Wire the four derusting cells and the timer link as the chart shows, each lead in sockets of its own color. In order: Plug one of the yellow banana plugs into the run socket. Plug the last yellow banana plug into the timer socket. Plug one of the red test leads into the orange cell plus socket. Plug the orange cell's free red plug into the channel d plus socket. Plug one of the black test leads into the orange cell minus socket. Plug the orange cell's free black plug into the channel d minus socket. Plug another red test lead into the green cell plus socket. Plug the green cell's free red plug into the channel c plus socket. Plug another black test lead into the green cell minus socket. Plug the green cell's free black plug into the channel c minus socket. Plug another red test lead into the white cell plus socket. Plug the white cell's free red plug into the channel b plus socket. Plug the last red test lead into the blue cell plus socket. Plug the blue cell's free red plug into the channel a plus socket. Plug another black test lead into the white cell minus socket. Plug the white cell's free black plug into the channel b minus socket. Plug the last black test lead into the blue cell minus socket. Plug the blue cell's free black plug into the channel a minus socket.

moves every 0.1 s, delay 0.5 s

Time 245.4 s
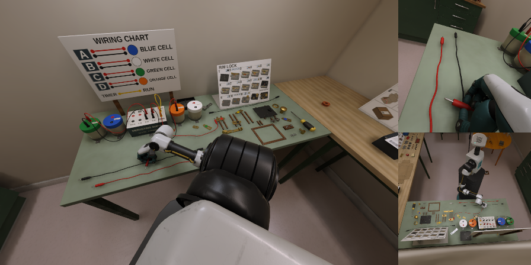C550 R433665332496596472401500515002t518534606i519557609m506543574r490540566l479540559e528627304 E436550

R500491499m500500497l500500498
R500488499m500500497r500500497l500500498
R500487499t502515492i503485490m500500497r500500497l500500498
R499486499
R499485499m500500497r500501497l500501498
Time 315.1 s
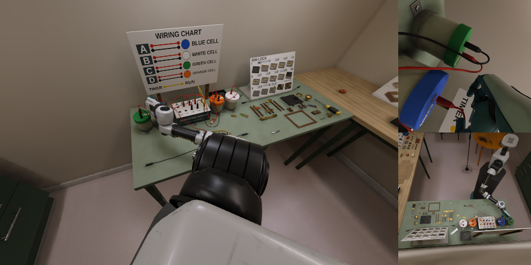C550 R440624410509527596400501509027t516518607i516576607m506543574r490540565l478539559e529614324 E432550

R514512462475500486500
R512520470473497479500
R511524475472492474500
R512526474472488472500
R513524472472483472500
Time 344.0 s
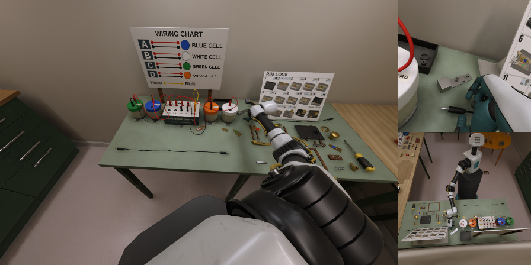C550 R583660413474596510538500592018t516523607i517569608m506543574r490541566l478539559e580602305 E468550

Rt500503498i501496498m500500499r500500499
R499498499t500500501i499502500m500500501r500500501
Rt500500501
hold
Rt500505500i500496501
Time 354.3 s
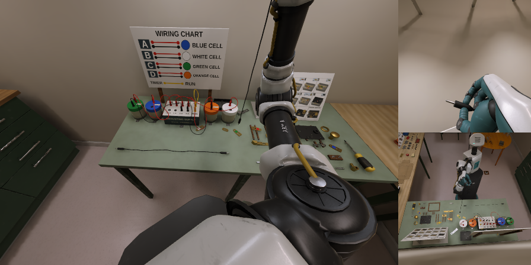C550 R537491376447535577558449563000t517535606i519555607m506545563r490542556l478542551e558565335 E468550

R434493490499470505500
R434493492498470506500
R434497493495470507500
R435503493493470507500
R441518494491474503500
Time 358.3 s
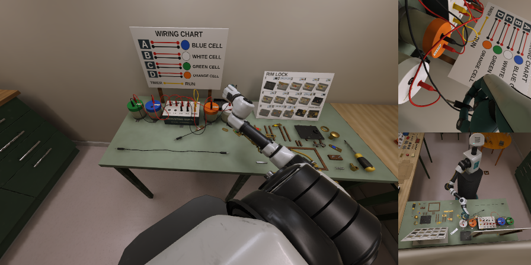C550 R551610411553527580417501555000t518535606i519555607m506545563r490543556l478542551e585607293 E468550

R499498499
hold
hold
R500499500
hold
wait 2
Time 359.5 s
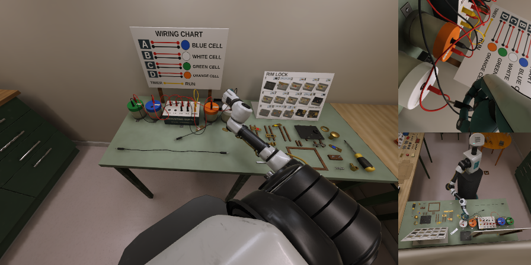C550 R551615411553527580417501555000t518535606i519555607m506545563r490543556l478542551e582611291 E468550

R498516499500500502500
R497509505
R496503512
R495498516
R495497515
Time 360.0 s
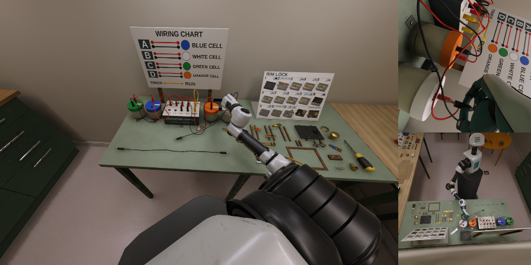C550 R550624409550533580417493555000t518535606i519555607m506545563r490543556l478542551e582613288 E468550

R499492505
R504487493
R507483487
R507481488
R504486493
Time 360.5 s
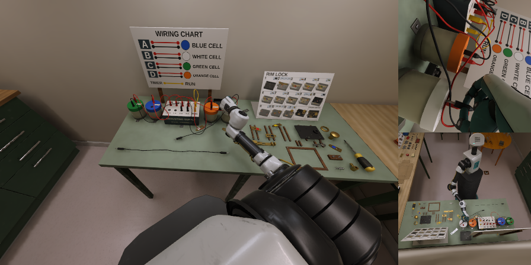C550 R549629413549534580417491555000t518535606i519555607m506545563r490543556l478542551e576616289 E468550

hold
hold
hold
hold
R499502499
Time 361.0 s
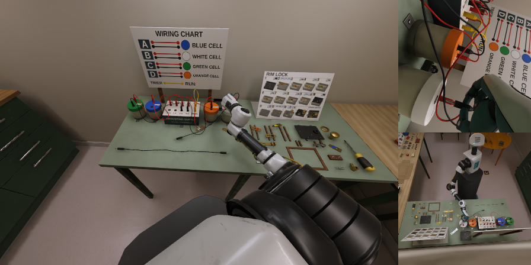C550 R550623412549534580417491554000t518535606i519555607m506545563r490543556l478542551e581613289 E468550

R499507499
R499513500
R499515500
R499514500
R499510499
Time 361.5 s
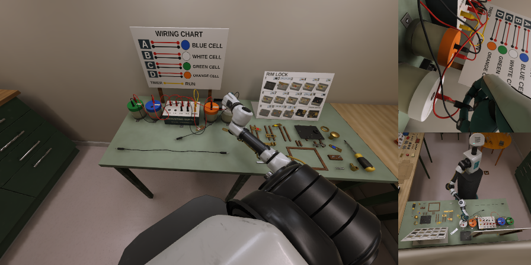C550 R551622411549534580417491555000t518535606i519555607m506545563r490543556l478542551e583612289 E468550

R499505499
hold
hold
hold
R500503500
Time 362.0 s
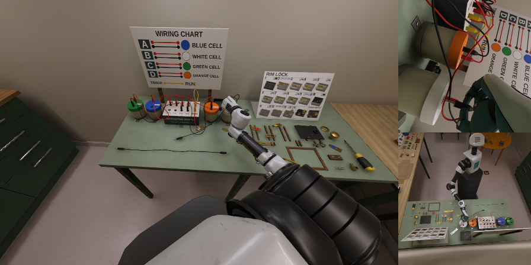C550 R551628411549534580417491555000t518535606i519555607m506545563r490543556l478542551e580614288 E468550

R500504500
hold
hold
hold
R500496499
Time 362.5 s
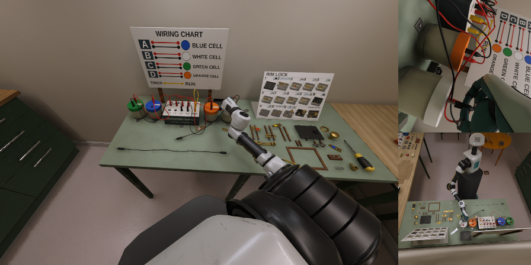C550 R551629411549534580417491554000t517536605i519555607m506545563r490543556l478542551e579615288 E468550

R500490499
R500489500
hold
hold
hold
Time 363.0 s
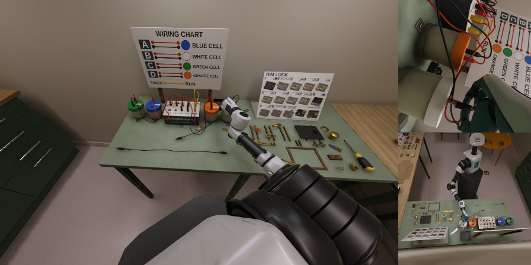C550 R551629412549534580416491554000t516536605i519555607m506545563r490543556l478542551e579615288 E468550

hold
R500500502
R500502504
R500505503
R499507501
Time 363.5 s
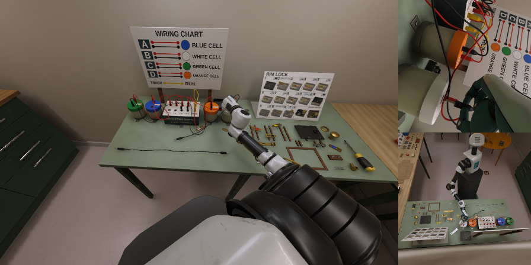C550 R551627411549534580417492555000t517536605i519555607m506545563r490543556l478542551e580614288 E468550

R499506499
hold
hold
hold
hold
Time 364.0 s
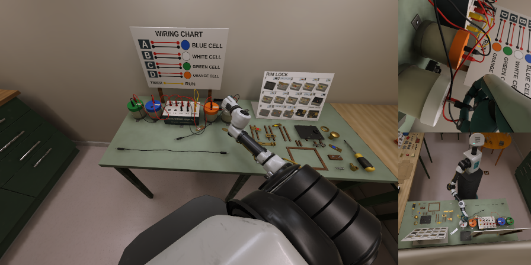C550 R551628412549534580417491555000t517536605i519555607m506545563r490543556l478542551e579614289 E468550

R499501498t502517489i503484490
R499504496t503518488i504483489
R499508496
R500512496
R500516497
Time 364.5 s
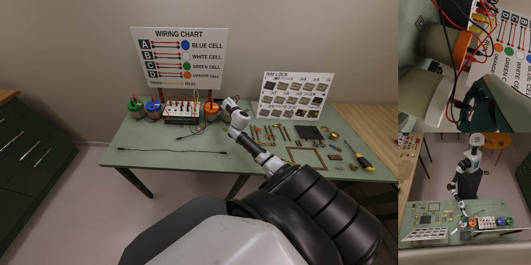C550 R551630412549534580417491555000t517535606i519555607m506545563r490543556l478542551e578615288 E468550

R499517497
R499516497
R499514498
R499510498t506518489i504482487
hold
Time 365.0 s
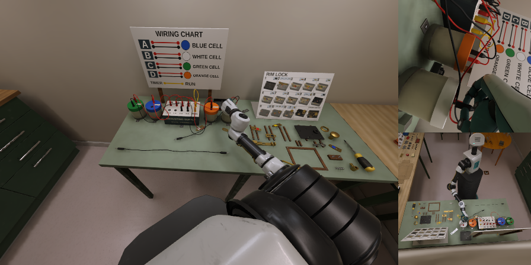C550 R551632412549533581417491554000t516536605i519555607m506545563r490543556l478542551e578616288 E468550

hold
hold
R499506499t504509495i502490494
R499503499t501500500i500499500
R499502499t500498500i500502500
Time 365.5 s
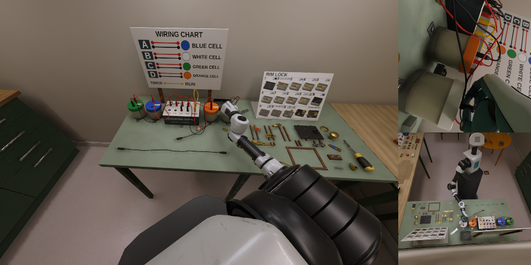C550 R551635412549533581416491554000t512537605i519556608m506545563r490543556l478542551e577617288 E468550

R499500500t501496500i500504500
R499497501t500496500i500503499
R499494500t500497500
R498486500501500497500t501500500i499503500m500499502r500499501l500499501
R498477499501500494500t503500501m500499505r500500503l500500503
R498472499501500491500t505500501m500498507r500498506l501498505
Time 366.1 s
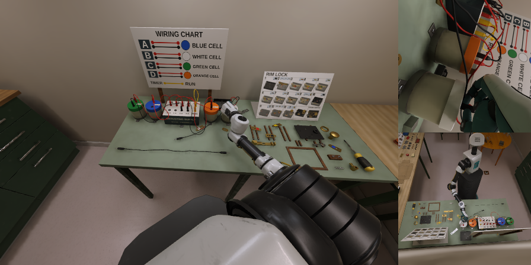C550 R551636411549535580417491554001t511536605i518557609m506545563r490543556l478542551e577617287 E468550

R498473499501500492500t504500501m500499507r500499503l500499503
R498482499500501495500m500500506r500497504l501498504
Rt501500500m500500502r500498504
R499497499500500499500t501500500m500500502l501499503
Rm500500502
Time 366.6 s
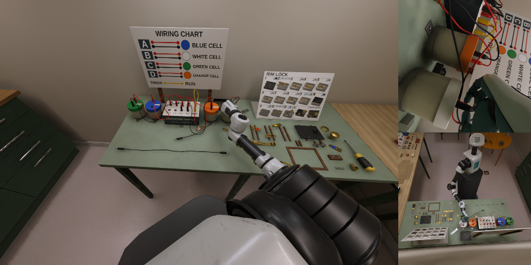C550 R551632411550532580416494554006t513532605i518562608m506544565r490542557l478541552e578616287 E468550

Rr500501501l500500502
R499498500r500501501
Rr500501501
hold
Rt499488502i498512500
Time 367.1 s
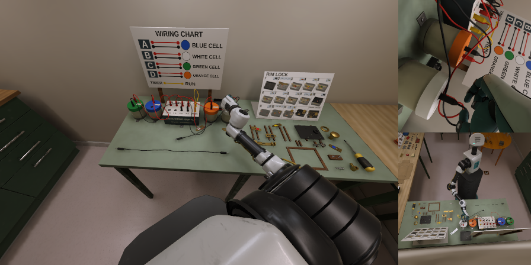C550 R551625411553528580416500555006t517532606i518562608m507543572r490539564l479539558e579615288 E468550

R499497499t499488500
R498496498t499489500
R496495495
R494495491
R490493486
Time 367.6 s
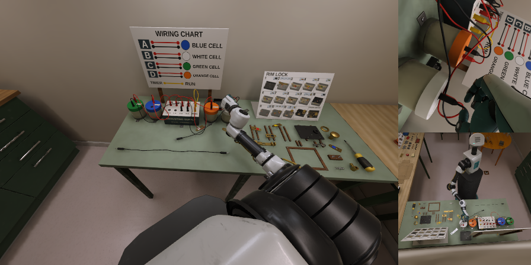C550 R551625411552528580416500555006t517532606i518562608m507543574r490540566l478539560e579615288 E468550

R487488481
R484482477
R479479471500501503500
R473480464500501510500
R465484458499502519500
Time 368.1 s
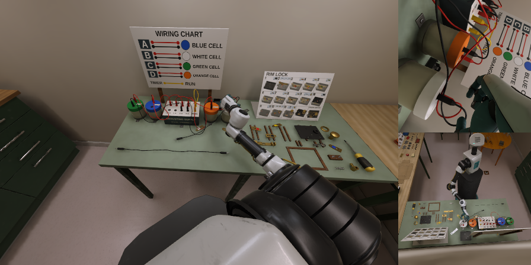C550 R550624409552528581416500555025t516519607i516574608m507543574r490540566l478539560e579615287 E468550

R459486455497502529500
R458492458493502536500
R459499465488502538500
R461509475483502537500
R461517482480503535500
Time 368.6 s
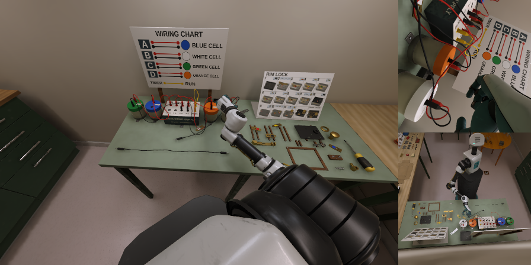C550 R541617398552530580417496555025t516519607i516574608m507543574r490540566l478539560e580617282 E468550

R460525487476503533500
R457532490472503530500
R454537491469502526500
R451540492467501523500
R450541495467500519500
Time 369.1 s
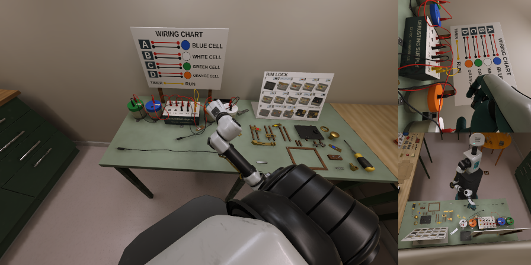C550 R522617380528564572431461562025t516519607i516574608m507543574r490540566l478539560e568626273 E468550

R452540499469499514500
R458535503474499510500
R465529506479500507500
R473522508485501504500
R479516508490501502500
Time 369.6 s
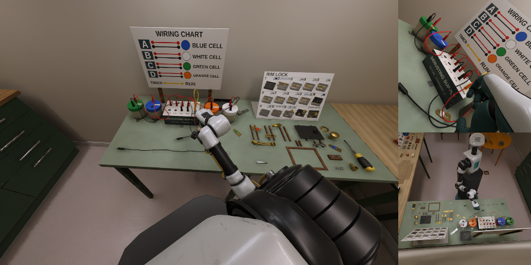C550 R500634373492594533453467582025t516519607i516574608m507543574r490540566l478539560e549632275 E468550

R486511505494501501500
R493504502
hold
hold
hold
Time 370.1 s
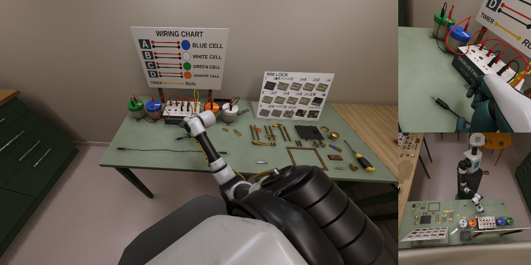C550 R481650373476597493457495590025t516519607i516574608m507543574r490540566l478539560e533629285 E468550

hold
hold
R500499499
R501499499
hold
hold
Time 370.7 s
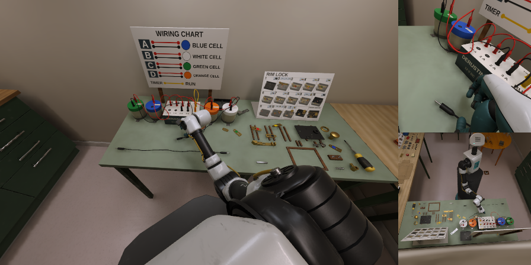C550 R477653375475596488458500591025t516519607i516574608m507543574r490540566l478539560e529628287 E468550

hold
R494506496t501505500i501495500
R489514494500499500500
R485520491500498500500i501495500
R486520492500498500500i500495500
R490519494t500502500i500496500
R496515497t500502500
R499510499t500503500
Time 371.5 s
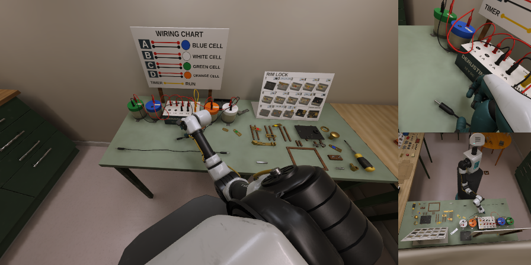C550 R477654374475596489458500591024t516520607i516573608m507543574r490540566l478539560e529628287 E468550

R500505499t500500499i500499500
Rt500503498i501495498m500500499r500500499l501500499
Rt500502500i500499500m499500500r500500501l501500500
Rt500503499i500497498m500500499r500500499l500500499
Rt500500501i499502501m500500501r500500501l500500501
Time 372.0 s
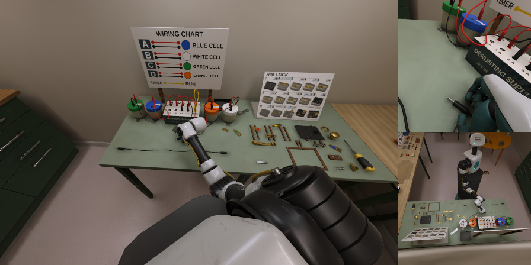C550 R472664372475596487456500590014t517525607i517566608m507543574r490540566l478539560e525629283 E468550

Rl500500501
Rt500504501i500496501l501500500
hold
Rl500500499
Rt501503500i501495500
Ri501495500
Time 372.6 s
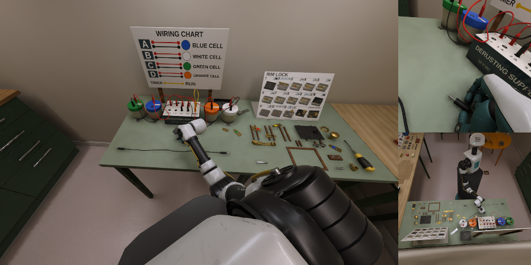C550 R472666372475596488456500590010t517529606i518564607m506543574r490540566l479539560e525629283 E468550

Rt500502500i500495500
Rt500501498i500497498m500500499r500500499
Rt501508495i502492494m500500497r500500497l500500498
Rt502514491i503487490l501500497
Rt502515491i503487491m500500497r500500497
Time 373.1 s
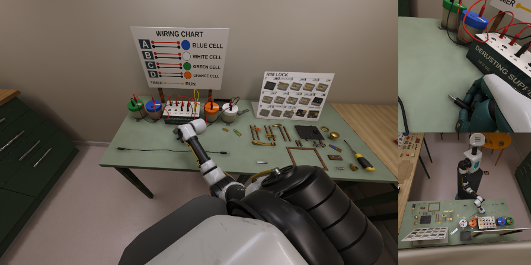C550 R472665372475596488456500590002t517533607i518558608m506543575r490540566l479539559e525629283 E468550

R499496499t502516492i502486492m500500497r500500497l501501497
R499493499t502515493i503485492m500500497r500500497
R499489499m500500497r500500497l500500498
R500487499i503485490m500500497r500500497l500500498
R500486499
